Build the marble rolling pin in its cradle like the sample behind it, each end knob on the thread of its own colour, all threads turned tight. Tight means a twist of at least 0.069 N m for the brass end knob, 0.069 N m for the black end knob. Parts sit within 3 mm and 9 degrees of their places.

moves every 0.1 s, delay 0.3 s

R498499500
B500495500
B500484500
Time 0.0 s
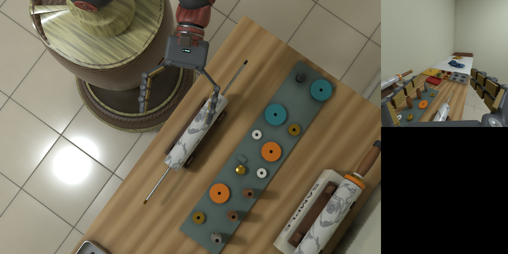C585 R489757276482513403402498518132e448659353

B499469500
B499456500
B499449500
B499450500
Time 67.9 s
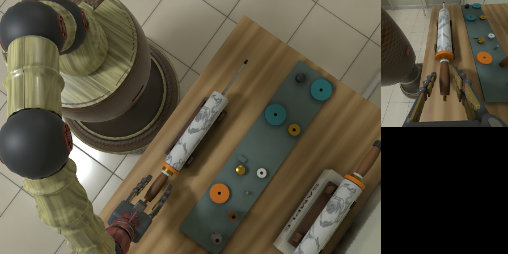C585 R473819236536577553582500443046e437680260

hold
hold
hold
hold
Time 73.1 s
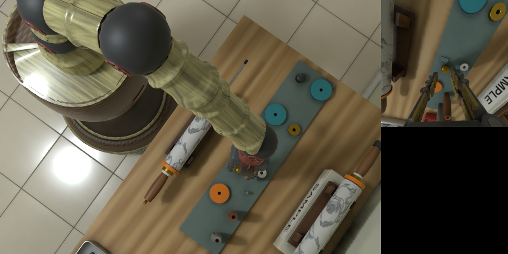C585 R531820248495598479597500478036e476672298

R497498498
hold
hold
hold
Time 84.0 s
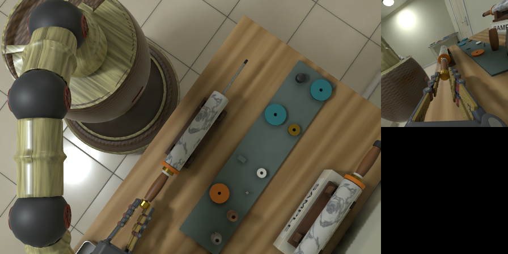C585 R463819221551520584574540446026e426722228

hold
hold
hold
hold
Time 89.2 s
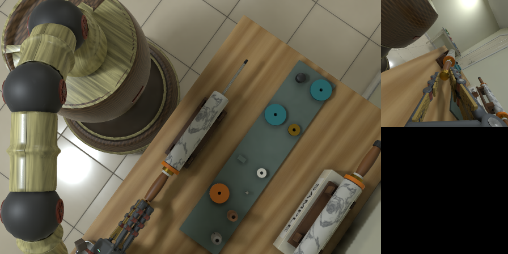C585 R463819222558521579559423477027e423720230

R500498501531512544500
R500498501531512544500
R500498501532513545500
R500498501532513545500
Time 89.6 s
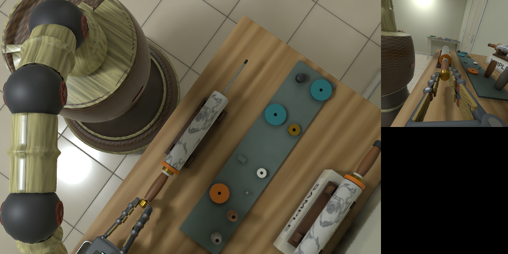C585 R463819222558521579581491443026e423720229

R499498501531512545500
R499498501531512544500
R499498502531513545500
R499498502531512545510
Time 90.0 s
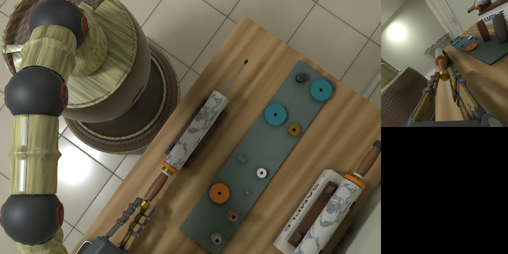C585 R463819222558520579552565445027e423719228

R500497502532512545500
R500497502530511541500
R500497502519507526500
R500498502507502510500
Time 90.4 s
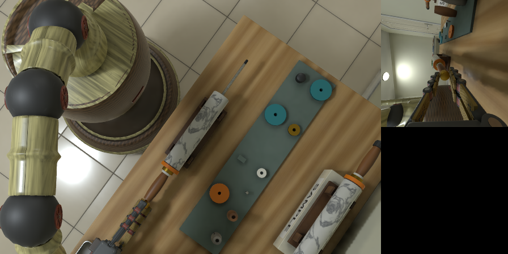C585 R463819222558521579489598482027e423718228

hold
hold
hold
hold
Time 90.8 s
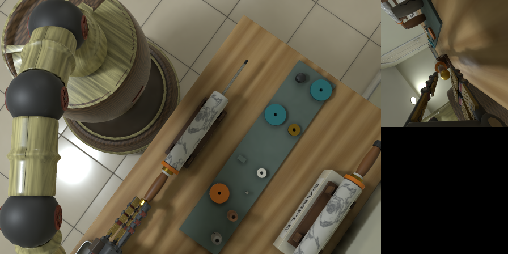C585 R463819222558521579452587513037e423718228

hold
hold
hold
hold
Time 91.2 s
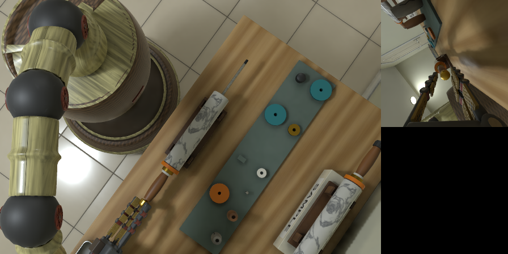C585 R463819222558521579452587513037e423718228

hold
R500498501487495482500
R500498501474491464500
R500498501468489456500
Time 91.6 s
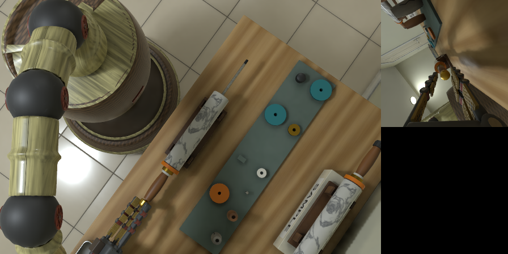C585 R463819222558521579452587513037e423718228

R499498502468488456500
R499498502468488456500
R500499502468488455500
R500499501468488455500
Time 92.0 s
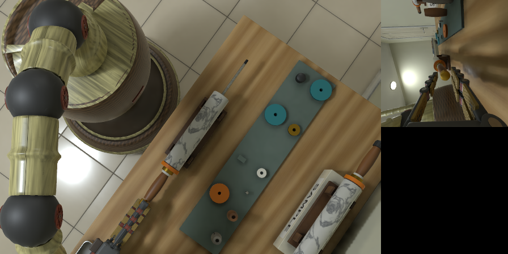C585 R463819222558521578491598481037e423718228

R500498501468488456500
R499498501468488456500
R499498501468488455500
R500498502468488455500
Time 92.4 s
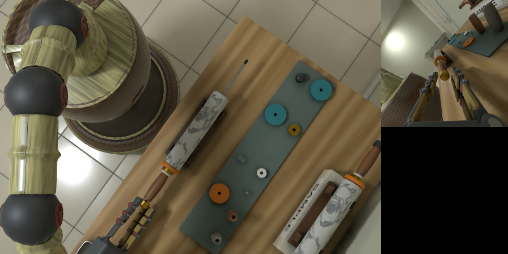C585 R463819222558521579553563444037e423719229

R500498502469489456500
R500498501468489456500
R499499501468488456500
R500498501468488456500
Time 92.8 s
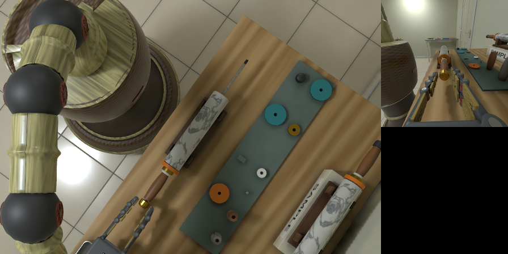C585 R463819222558521579581488443037e423719229

R500498502468488456500
R500498502468488455500
R500499502468488455485
R500499501468488456500
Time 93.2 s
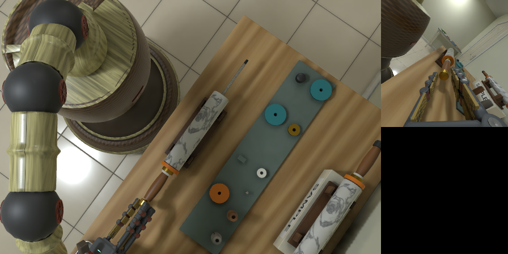C585 R463819222558521578558421478037e423720230

R500498501470489459500
R499498502481493474500
R500498502495498493500
R500497501512505516500
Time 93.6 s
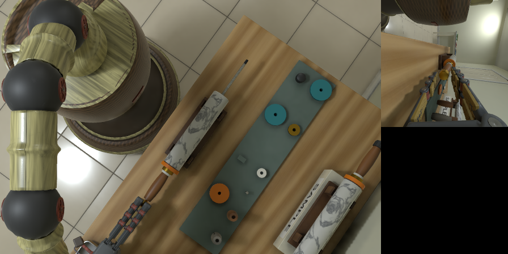C585 R463819222558521579497404527037e423721231

R500497501525510534500
R500497502530511543500
R500497502531511545500
R500498502532512545500
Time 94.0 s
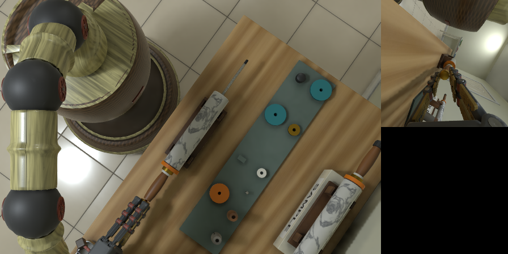C585 R463819222558521579484408536027e423721231

R500498502532512544500
R499498502532512544500
R500498502532512544500
R500498502532512544500
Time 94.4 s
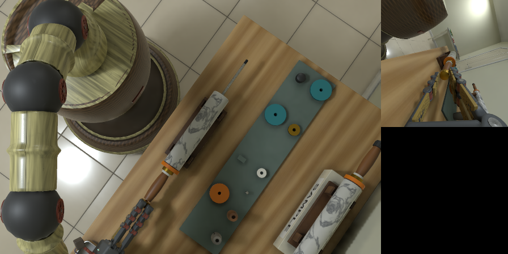C585 R463819222558521579547412489027e423720230

R500498501532512544500
R500498501532512544500
R500498501532512544500
R500498501531513545500
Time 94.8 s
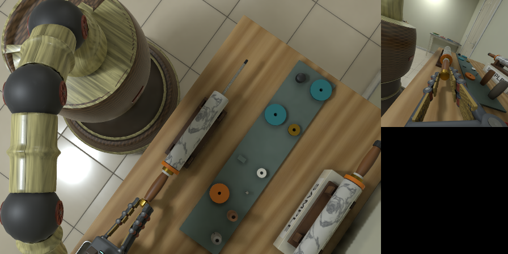C585 R463819222558521579581471448026e423720229

R500497501531513545500
R501497501531513545500
R500498501532512544500
R500498501532512544500
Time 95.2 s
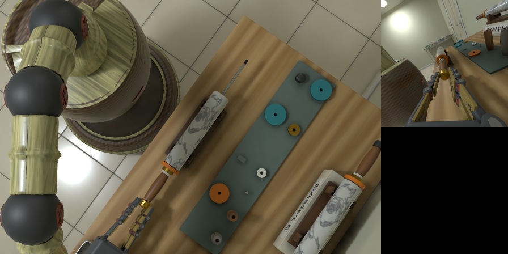C585 R463819222558520579564549441027e423719229

R500498501531512545510
R500498501531512545500
R500498501529511542500
R500498502518507526500
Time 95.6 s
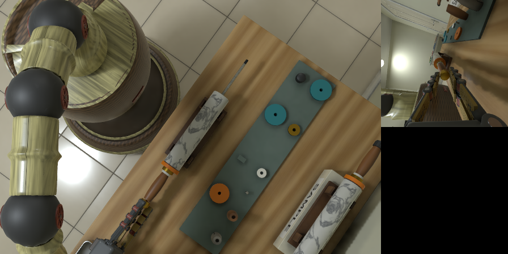C585 R463819222558520579507596471027e423719228

R500497502507503510500
hold
R499499501
hold
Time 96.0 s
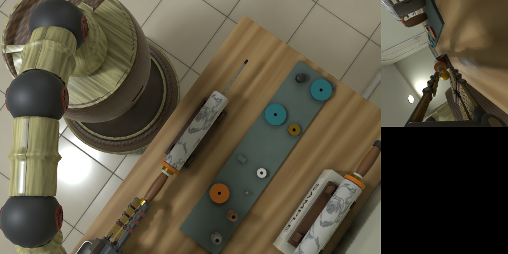C585 R463819222558521579453588511030e423718228

hold
hold
R500498502486495482500
R500498502473490464500
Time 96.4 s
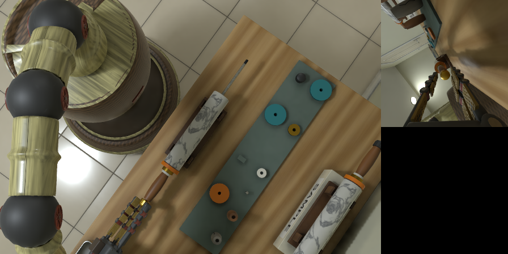C585 R463819222558521579452587513037e423718228

R500498501468488456500
R500498501469488455500
R499498501469488455500
R499498501468489456500
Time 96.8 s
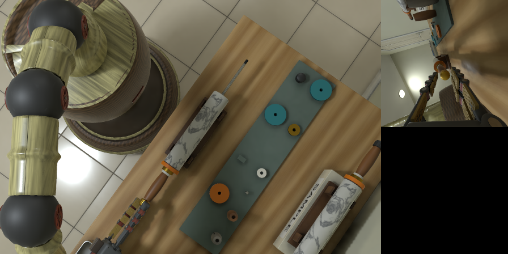C585 R463819222558521579475596492037e423718228

R500498502468489456500
R500498502468488456500
R500499502468488456500
R500498501468488455500
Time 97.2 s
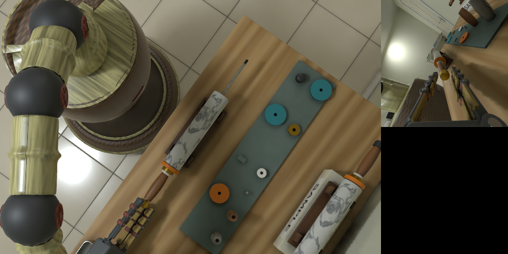C585 R463819222558521579539577450037e423719228

R499498501468488455500
R499499502468488456500
R500498501468488456500
R500498502468488456500
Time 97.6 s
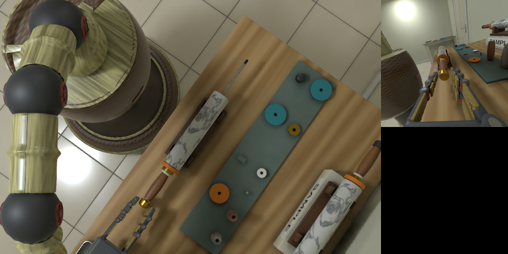C585 R463819222558521579579509439037e423719229

R500498501468488455500
R499498501468488455500
R500499501468488456500
R500499502468489456485
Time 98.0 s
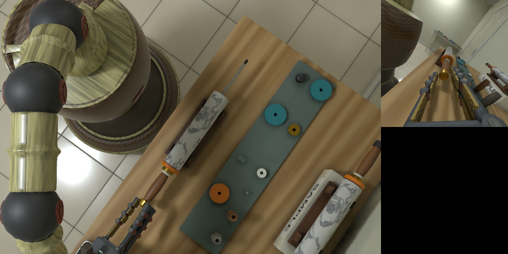C585 R463819222558521579568435467037e423720230

R500499502468488456500
R499498501470489459500
R500498501481493474500
R500498502495498493500
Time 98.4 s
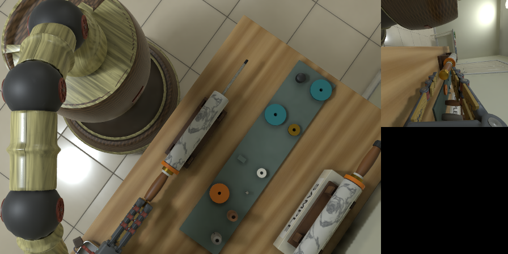C585 R463819222558521578514402516037e423720231

R500498502512504516500
R500497502525509534500
R500497502531512543500
R500497502532512545500
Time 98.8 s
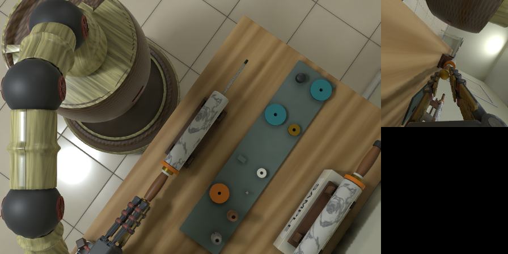C585 R463819222558521579475413542027e423721232

R500498502532512545500
R500498502532512544500
R500497502532512544500
R501497502532512544500
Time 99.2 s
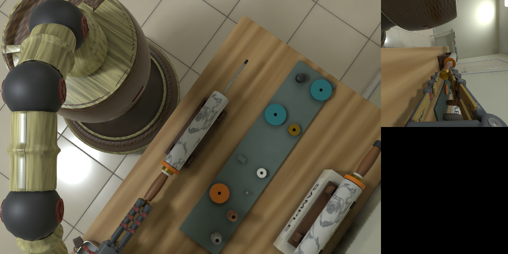C585 R463819222558521579532405502027e423720231

R501497502532512544500
R500498502532512544500
R500498502532512544500
R500498501532513544500
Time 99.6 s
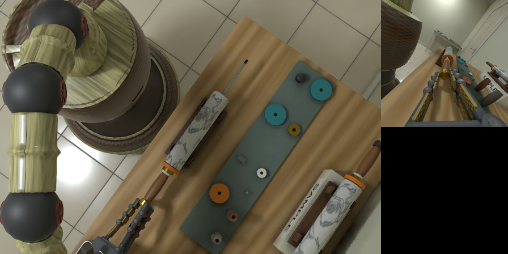C585 R463819222558521579577453456026e423719230

R500497501532513544500
R500497501531513544500
R500498501531512544500
R500498501532512545500
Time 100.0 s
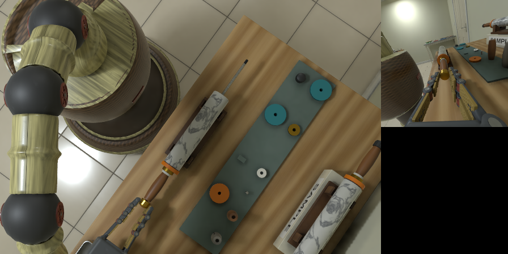C585 R463819222558521579573531439027e423719229

R500498502532512545500
R500498502531512545510
R500498502531512545500
R500498501529511541500
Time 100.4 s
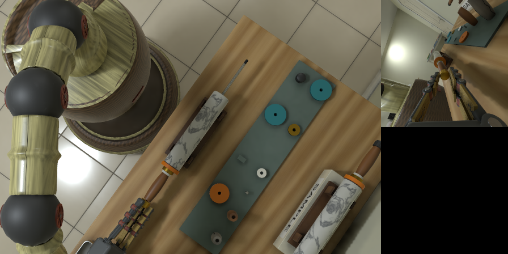C585 R463819222558520579523589461027e423719228

R500498501518507526500
R500498502507503510500
hold
hold
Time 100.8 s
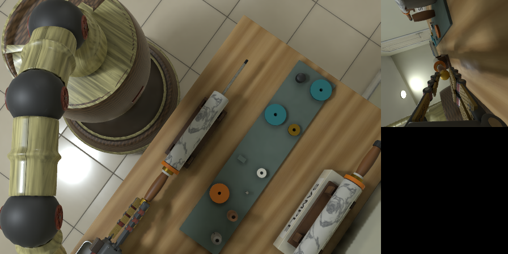C585 R463819222558521579460591506027e423718228

hold
hold
hold
hold
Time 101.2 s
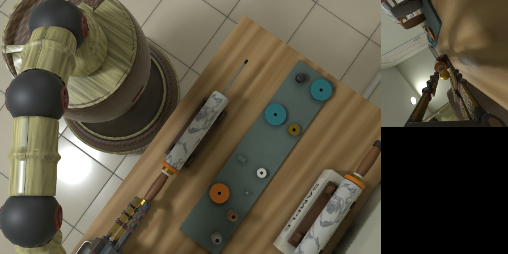C585 R463819222558521579452587513034e423718228

R499498501
hold
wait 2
R500499501487495482500
R500499501474490464500
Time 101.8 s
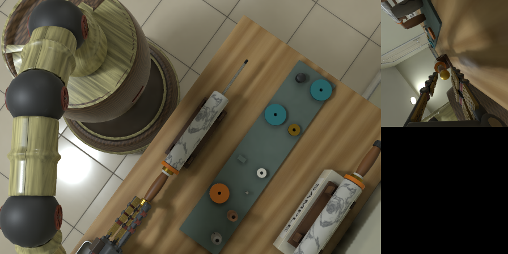C585 R463819222558521579452587513037e423718228

R500498501468488456500
R499498502468489456500
R499498502468489456500
R499498501468488455500
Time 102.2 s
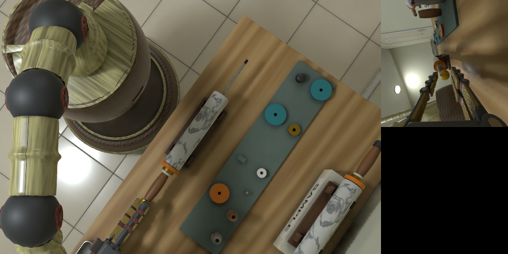C585 R463819222558521579483598487037e423719228

R500498501468488455500
R500499501468488456500
R500498502468488456500
R500498501468488456500
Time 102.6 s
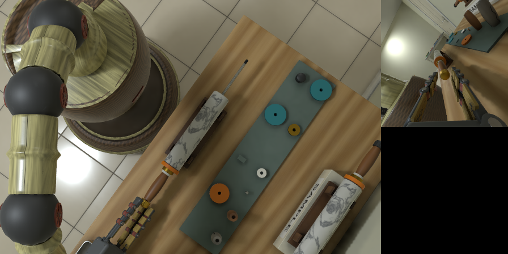C585 R463819222558521579547570447037e423719228

R500498501468488456500
R499499502468488455500
R499498502468488455500
R500498502469488456500
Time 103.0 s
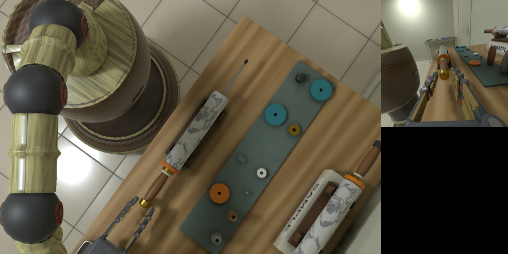C585 R463819222558521579580499441037e423719229

R500498501468488456500
R500498501468488456500
R500498501468489456500
R500498502468488455486
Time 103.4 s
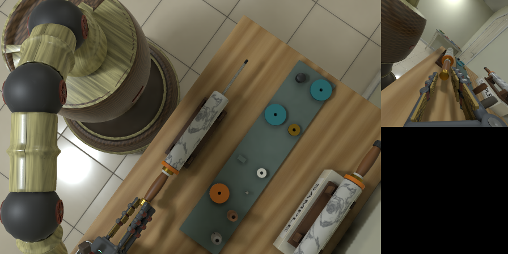C585 R463819222558521579563428472037e423720230

R499499502468488455500
R500499501470489459500
R500499502481493474500
R500498502495498493500
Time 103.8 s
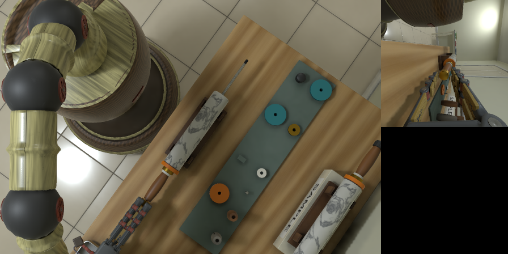C585 R463819222558521579505403522037e423720231

R500498502512505517500
R500497502525509535500
R500497502531511543495
R500497502532512544500
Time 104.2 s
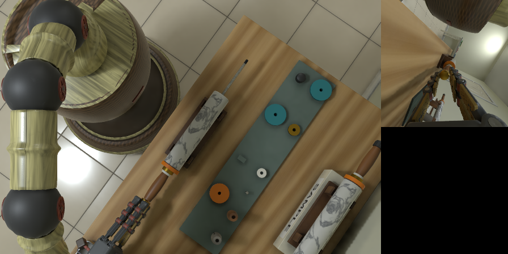C585 R463819222558521579478411540027e423721231

R500498502531512544500
R500498502532512544500
R500498502532512544500
R500497502532512544500
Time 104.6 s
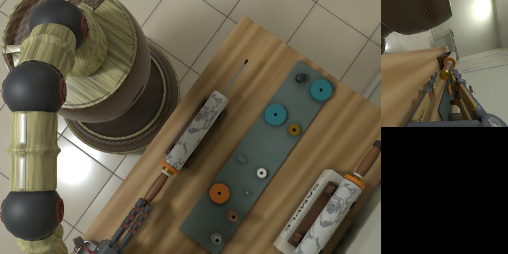C585 R463819222558521578540408495027e423720231

R500497502532512544500
R500498502532512544500
R500498502532512544500
R500498501532512544500
